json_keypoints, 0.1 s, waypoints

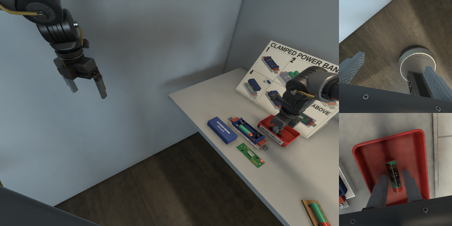R 689 -321 28, 15 -14 -98, 72 -66 21, 29. L 463 417 247, 0 0 -100, 0 -100 0, 110. Camera 128 23 584, 67 20 -72, 28 -96 0
{"right": {"points": [671.1, -304.0, 145.2, 671.6, -304.8, 22.7, 706.9, -337.1, 32.8]}, "left": {"points": [463.5, 417.5, 366.9, 463.4, 352.4, 247.0, 463.6, 482.4, 246.9]}}

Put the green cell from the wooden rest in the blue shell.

{"right": {"points": [668.4, -303.7, 181.4, 669.3, -304.4, 59.0, 704.2, -337.0, 69.2]}, "left": {"points": [463.3, 418.1, 367.4, 463.2, 353.0, 247.5, 463.3, 483.0, 247.4]}}
